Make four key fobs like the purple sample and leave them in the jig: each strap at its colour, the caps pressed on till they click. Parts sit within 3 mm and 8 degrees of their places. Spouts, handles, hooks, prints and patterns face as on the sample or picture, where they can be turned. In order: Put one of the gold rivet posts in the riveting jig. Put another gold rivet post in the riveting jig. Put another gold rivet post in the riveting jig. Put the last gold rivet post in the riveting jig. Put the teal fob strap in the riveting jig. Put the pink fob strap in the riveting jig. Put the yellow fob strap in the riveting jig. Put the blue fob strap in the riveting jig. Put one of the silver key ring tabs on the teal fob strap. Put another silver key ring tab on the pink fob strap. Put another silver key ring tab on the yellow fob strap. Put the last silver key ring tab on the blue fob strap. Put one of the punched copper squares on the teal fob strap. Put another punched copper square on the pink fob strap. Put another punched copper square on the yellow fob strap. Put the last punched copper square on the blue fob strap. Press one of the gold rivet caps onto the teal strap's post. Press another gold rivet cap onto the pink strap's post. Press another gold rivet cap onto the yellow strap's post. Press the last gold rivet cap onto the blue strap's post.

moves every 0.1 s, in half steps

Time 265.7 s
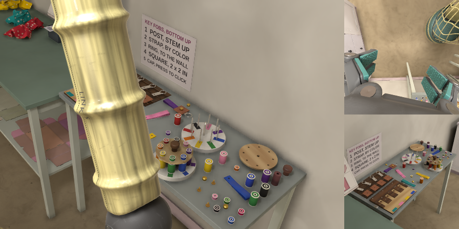C535 R497656328500600500457500591112e459491366

R499498502
B504500504
B513500515
B524501530
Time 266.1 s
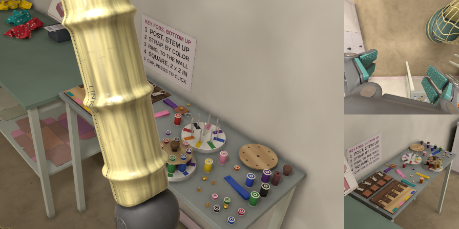C535 R502656334501600501455500589112e462491369

R509504509 B536501544
B546502554
R504500508 B554503563
B559504569
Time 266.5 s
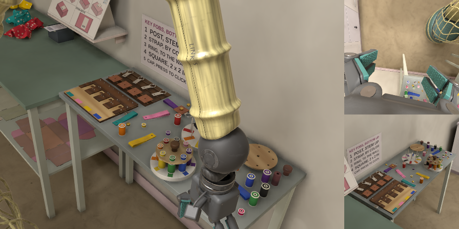C535 R534656376500600501440500580112e485491400

R499498504 B560504570
R499498504 B559504569
B556503565
B550503556
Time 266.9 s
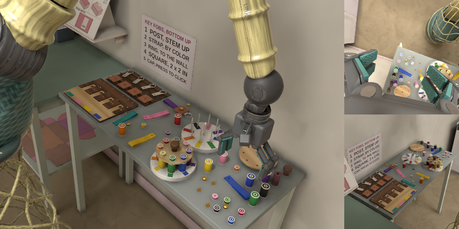C535 R561657431500600500425500567112e508492446

B541502547
R494496495 B529501534
B517501519
R494496491
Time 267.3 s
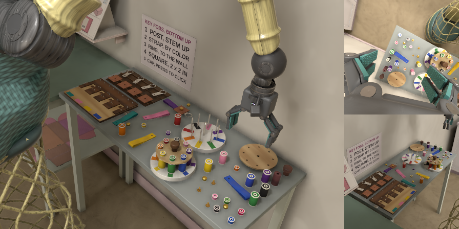C535 R568657456500600500420500560112e516492471

R495496489
hold
hold
hold
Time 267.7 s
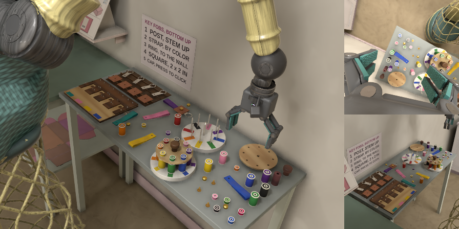C535 R568656454500600500420500560112e516491470

hold
hold
hold
hold
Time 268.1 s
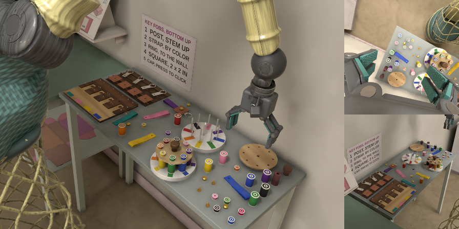C535 R568656455500600500420500560112e516491470

hold
hold
hold
hold
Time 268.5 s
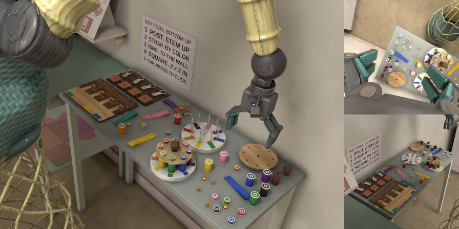C535 R568656455500600500420500560112e516491470

hold
hold
R499498502
hold
R497498500
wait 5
R496504499500498500497
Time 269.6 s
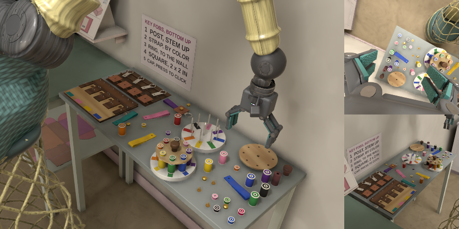C535 R568656455500600500420500560112e516491470

R492508501500494500487
R484516501500488500500
R478524499500482500486
R470534498500476500500
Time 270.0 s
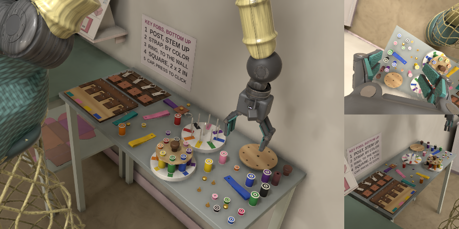C535 R565659455500600500415500553088e518492467

R464544499500470500477
R460554498500464500500
R457562498500460500476
R457568498500456500500
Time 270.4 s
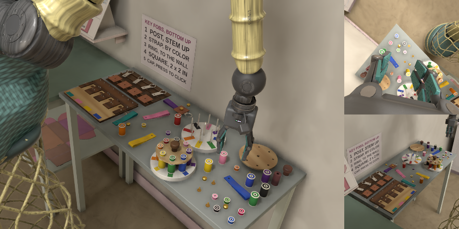C535 R557671454500600500404500529053e526498459

R457574498500452500477
R457586498500446500500
R458596497500442500486
R464598499500440500500
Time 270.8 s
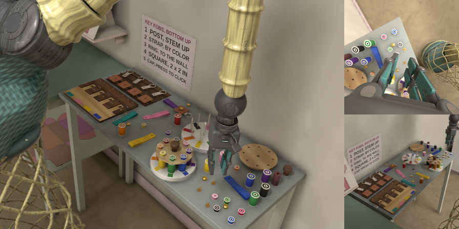C535 R548689454500600500400500490020e538512453

R474594498500444500500
R486580499500454500500
R490564500500464500500
R494540501500478500500
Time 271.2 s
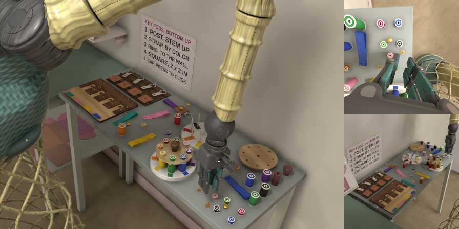C535 R544707454500600500410500456021e548530455

R498524499500490500500
hold
R497502500
hold
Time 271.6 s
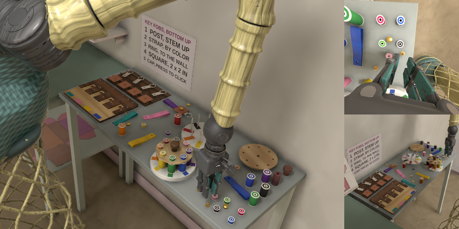C535 R544711454500600500412500452021e549533456

hold
hold
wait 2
R500504503
R501512508
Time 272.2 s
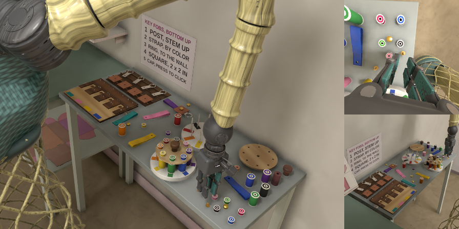C535 R544711454500600500412500452021e550533456

R500522507
R500528503e513530492
R500530500e514532488
R498530499501498498500e512530497
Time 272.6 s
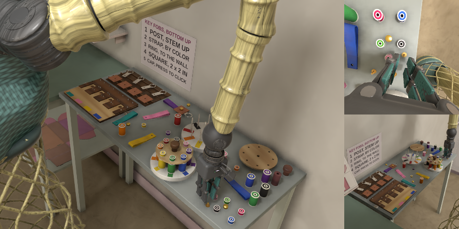C535 R544718455500600500412500452021e552539456

R497524500
R499518502
hold
hold
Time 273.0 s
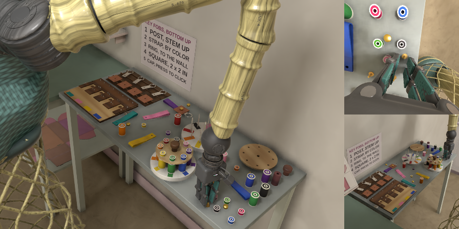C535 R544721455500600500412500452021e554544456

hold
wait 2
R500500500
R500502500
R497502500
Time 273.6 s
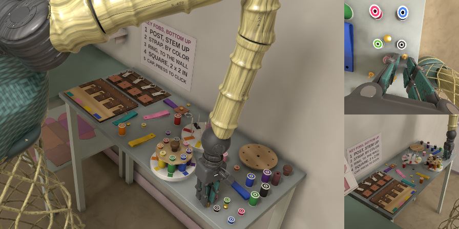C535 R544721455500600500412500452021e554544456

R497502500
R499504502
R500504500
R500504500
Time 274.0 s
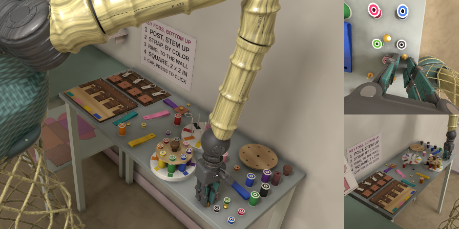C535 R544722455500600500412500452021e554545456

R499504502
R499504502
R497504500
R497504500
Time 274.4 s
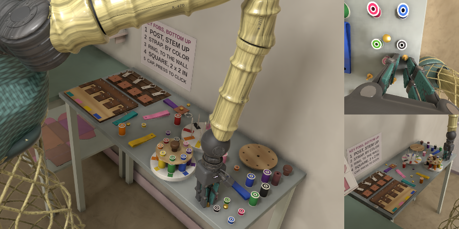C535 R544723455500600500412500452021e554546456

R500498500500500500497
hold
R497500500
R497500500
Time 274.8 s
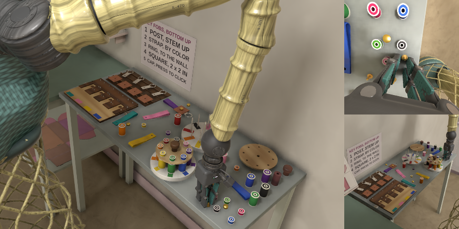C535 R544723455500600500412500452018e554546456

hold
hold
R499496502
R499492502
R498492499
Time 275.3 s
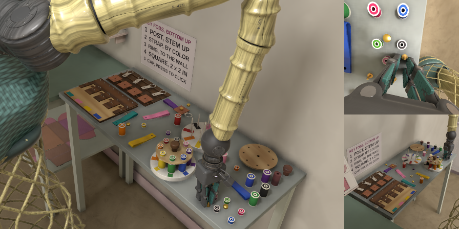C535 R544723455500600500412500452018e554545456

R498492499
hold
hold
R499498502500500500482
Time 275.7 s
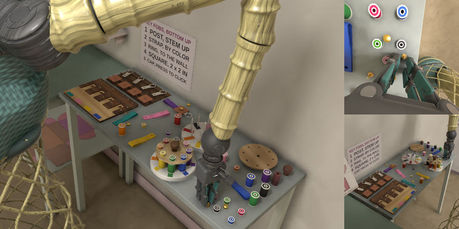C535 R544722455500600500412500452018e554544456

hold
hold
R500500500
hold
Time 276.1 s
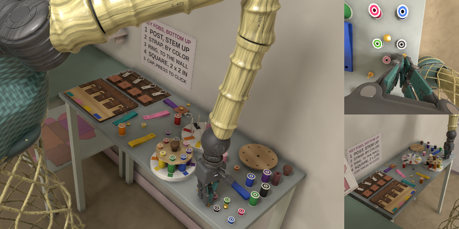C535 R544721455500600500412500452004e554544456

hold
hold
Re501500491
Re502500480
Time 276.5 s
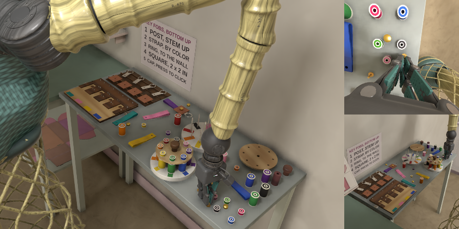C535 R544721455500600500412500452004e554544455

Re503500475
Re503502475
Re503502475
R497500500e503502472
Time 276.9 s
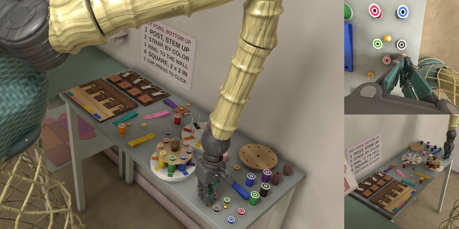C535 R545721455500600500412500452004e554544450

Re504502468
Re504504468
Re504502468
R500492500
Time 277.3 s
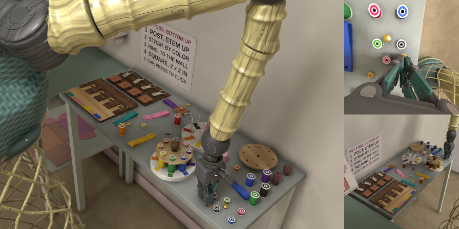C535 R544721455500600500412500452004e555545444

R499480502
R496460505500504500500
R495438506500508500500
R485418521499514502500
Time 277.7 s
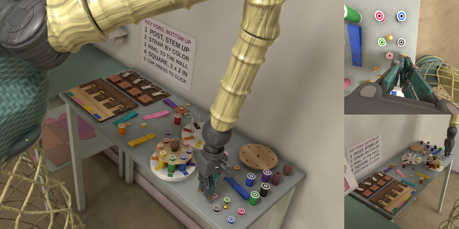C535 R544711456500600501411501455004e552536444

R473406537499520502500
R458410561498524499500e448410558
R445422579498524499500e449426564
R434440591499524502500
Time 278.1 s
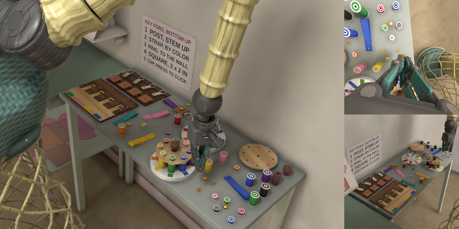C535 R534693469501600500404501471004e541518456

R431458598502524501500
R428472603500522500500
R428482603502520501500e471488573
R426490605502520501500e478500568
